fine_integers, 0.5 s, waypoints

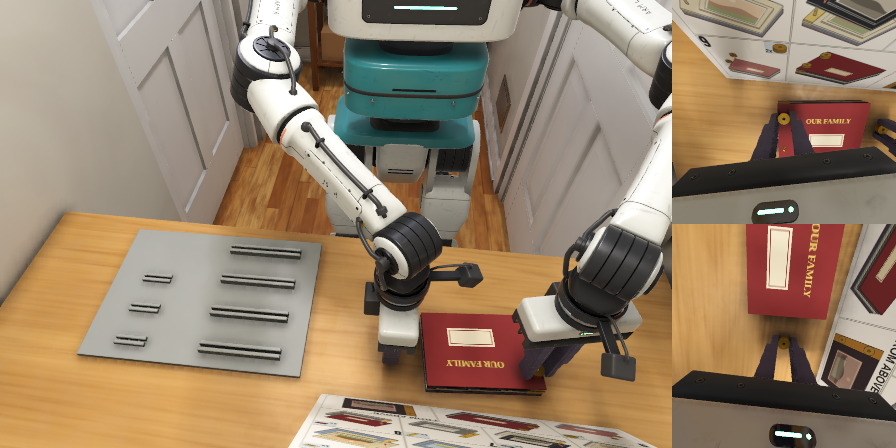R 579 -28 16, 0 0 -100, 100 -3 0, 21. L 604 181 43, 0 0 -100, 18 -98 0, 21. Base. Camera 902 -75 686, -65 -7 -76, -8 100 -2
57871,-2837,1641,22479,21923,52,2055,60449,18135,4253,31272,2871,-25,2095,0,0,0

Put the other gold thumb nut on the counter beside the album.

57948,-2922,1384,22476,21910,35,0,60457,18164,4248,30999,-5267,-15,1304,-12,7,1
